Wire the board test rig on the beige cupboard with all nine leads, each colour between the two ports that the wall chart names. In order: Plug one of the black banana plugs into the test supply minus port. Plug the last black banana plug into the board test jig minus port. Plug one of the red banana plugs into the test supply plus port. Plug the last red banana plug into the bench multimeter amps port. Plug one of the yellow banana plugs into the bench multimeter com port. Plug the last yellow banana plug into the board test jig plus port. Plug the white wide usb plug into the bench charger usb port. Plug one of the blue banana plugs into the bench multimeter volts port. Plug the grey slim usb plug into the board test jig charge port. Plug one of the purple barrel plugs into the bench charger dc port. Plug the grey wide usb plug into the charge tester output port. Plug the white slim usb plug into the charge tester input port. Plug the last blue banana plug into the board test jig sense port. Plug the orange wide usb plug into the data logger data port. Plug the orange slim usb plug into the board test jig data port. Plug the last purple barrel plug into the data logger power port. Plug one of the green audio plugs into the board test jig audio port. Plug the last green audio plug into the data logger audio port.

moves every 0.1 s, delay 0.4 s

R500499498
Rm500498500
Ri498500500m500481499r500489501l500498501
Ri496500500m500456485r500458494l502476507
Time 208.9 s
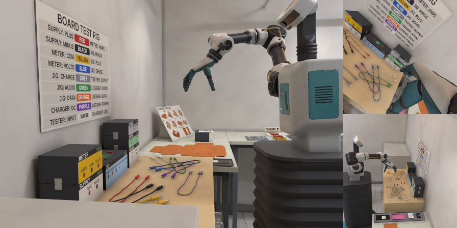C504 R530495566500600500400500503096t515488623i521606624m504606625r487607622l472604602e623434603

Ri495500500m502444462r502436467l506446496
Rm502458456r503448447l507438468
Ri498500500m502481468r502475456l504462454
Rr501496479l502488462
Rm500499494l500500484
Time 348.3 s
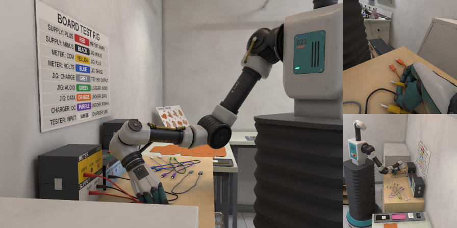C504 R494580450541590514533500406002t518536605i519561605m507543573r490540565l479539559e536532496

Rm500500497r500500497l500500498
Rt500506497i501493498m500500497l500500498
R502500502m500500497r499501497l500501498
hold
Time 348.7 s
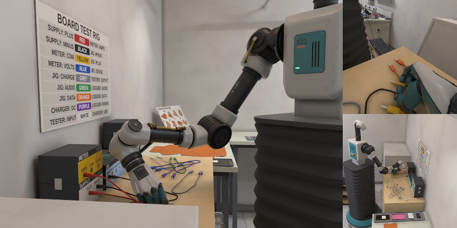C504 R494580450541590514533500406000t519538605i519559605m507543569r491540561l479540555e536532496

R501500502m500501498l500501499
R501500501
Rm500501498r500502499l500501499
hold
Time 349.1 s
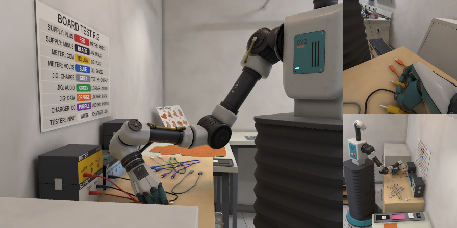C504 R494580450541590514533500406000t519538605i519559606m507543565r490540558l479540553e536532496

hold
R501498501
R501495501
R501491501
R501488500
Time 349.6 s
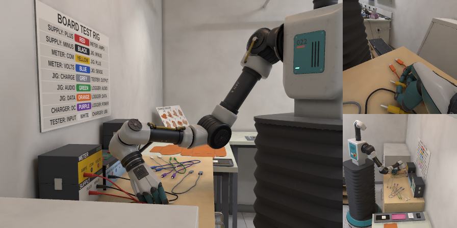C504 R494580450541590514533500406000t519538605i519559606m507545563r490542556l478542551e536532496

R502484500
R502482499
R501486499
hold
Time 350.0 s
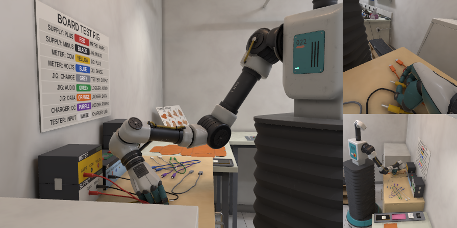C504 R494579451541590514533500406000t519538605i519559607m507545562r490542556l478542551e536532496

R501498500500500499500
hold
hold
hold
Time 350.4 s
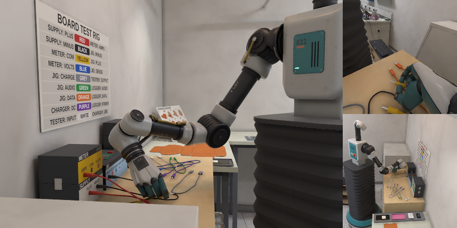C504 R494574451541590514533500406000t519538605i519559607m507545562r490542556l478542551e536532498

R511489497500505500500
R522478494500510499500
R535467492501515496500
R540460492501517492500
R534454494501518490500
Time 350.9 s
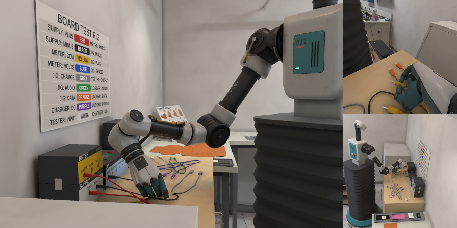C504 R494574451542590514533500406000t519538605i519559607m507545562r490542556l478542551e535532498

R520450498501518489500
R495456504500521490500
R474467509499525491500
R463482510498529492500
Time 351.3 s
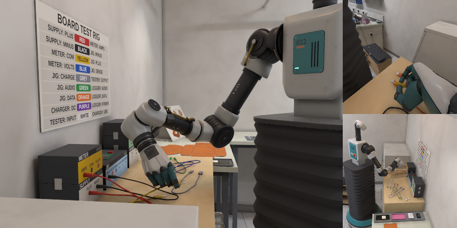C504 R504564448547588508517500401000t519538605i519559607m507545562r490542556l478542551e542534509

R463494508498530492500
R468501505498531495500
R472504504499532497500
R476505503501533501500
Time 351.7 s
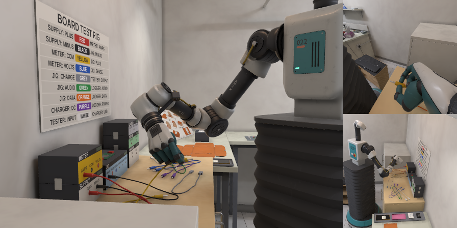C504 R506547449558582494490500400000t519538605i519559607m507545562r490542556l478542551e538524527

R477505502502533502500
R480504500502532503500
R482504499503532503500
R484503498503532503500
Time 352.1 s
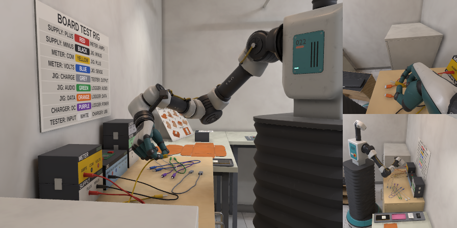C504 R493546450557577470453500412000t519538605i519559607m507545562r490542556l478542551e537515539

R485503498504532503500
R485503498504532502500
R486503499503533501500
R487502499503533501500
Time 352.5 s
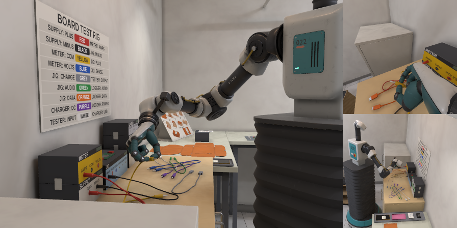C504 R484548450538579452421501439000t519538605i519559607m507545562r490542556l478542551e543513545

R487503499503533501500
R488504498503532500500
R488504498503533499500
R489503498503533499500
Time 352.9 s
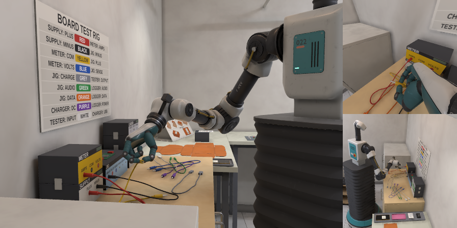C504 R477550450515581444403501476000t519538605i519559607m507545562r490542556l478542551e554527536

R490503499503533498500t500507497i501492497
R491504499503533498500
R491504499503533497500
R491503498502533496500t500509496
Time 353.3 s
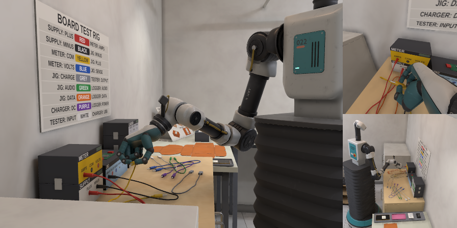C504 R472551450491583444401501517000t519538605i519559607m507545562r490542556l478542551e565540513

R491503498502533496500
R492502498501532496500
R492502498501532496500i502491495
R492502499500532496500
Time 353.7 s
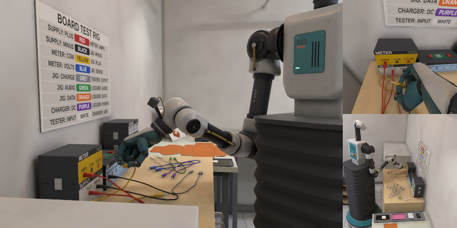C504 R467553450472584454417502556000t518538606i518558607m507545562r490542556l478542551e569544489

R491502499499532496500
R491502499498532496500
R491502499497531496500
R491502499496529496500
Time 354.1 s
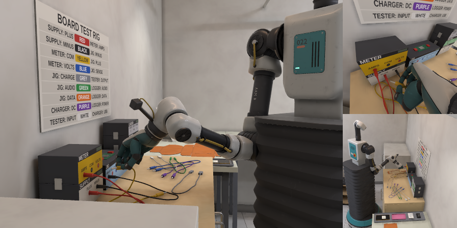C504 R463554451460587470447505585000t518538606i518558608m507545562r490542556l478542551e564541474

R492502500496526497500
R494501500497521498500
R497500500498515499500
hold
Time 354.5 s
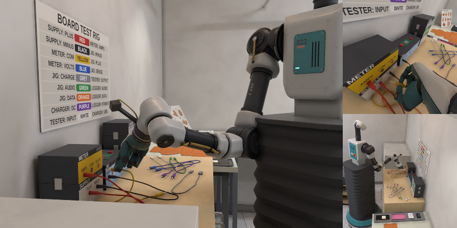C504 R459556451455588485486509599000t518538606i519558608m507545562r490542556l478542551e553536465

hold
hold
R493498501499500498500
R486497503499499496500
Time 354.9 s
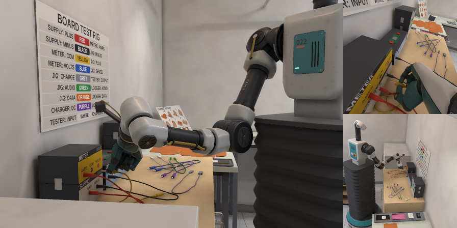C504 R456557451455589495515513598000t518538606i519558608m507545562r490542556l478542551e544530461

R482496504499499495500
R484497503500499496500
R488497502
R492497501
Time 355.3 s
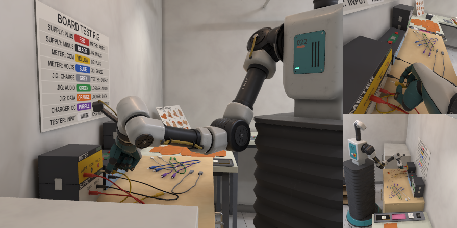C504 R454557452456590495518514597000t518538606i519558608m507545562r490542556l478542551e543530461

hold
hold
hold
Rt502514492i502487492m500500501
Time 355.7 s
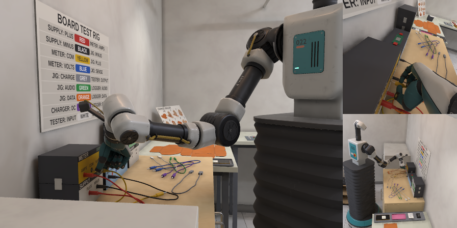C504 R448556453461592495518513598000t518538606i519558608m507545562r490542556l478542551e535525461

Rt502518488i503483488
Ri503482488
R500498499t503519488i502481487
R500499499i503481487m500500499
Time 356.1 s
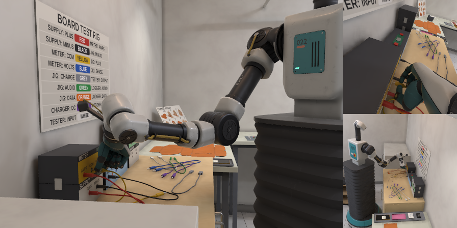C504 R448556453460592495518513598000t518538606i519558608m507545562r490542556l478542551e534525461

R498499500
R497499501
R496498501
R495497501
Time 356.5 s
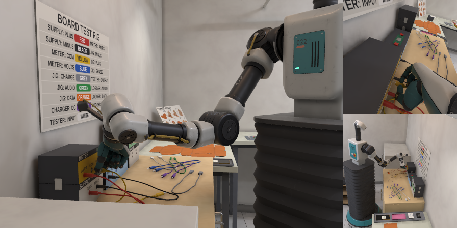C504 R448556453460592495517513598000t517539606i518558608m507545563r490542556l478542551e534525461

R494497501
R493497500
R495496500
R494496500
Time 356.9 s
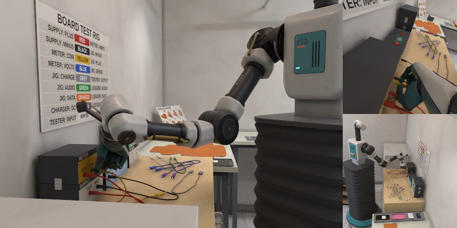C504 R447557453461592494517513598000t517539606i518558608m507545562r490542556l478542551e534524461

R494496500
R494498499
R494499499
R494499500
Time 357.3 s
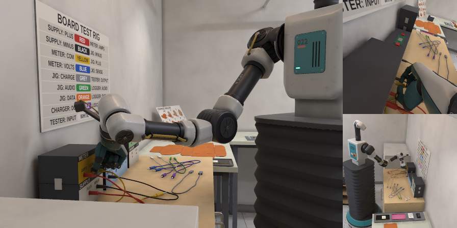C504 R446556453461592495518513598000t517539606i518558608m507545562r490542556l478542551e532523461

R494498500
hold
hold
hold
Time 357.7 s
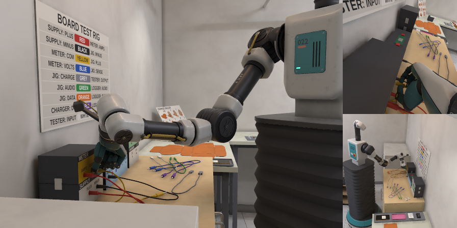C504 R445556453461592495518513597000t516539606i518558608m507545562r490542556l478542551e532523461

R495496501499500495500
R495495501498500492500
R495496502499500497500
R496499501501500506500
R498500501502500512500
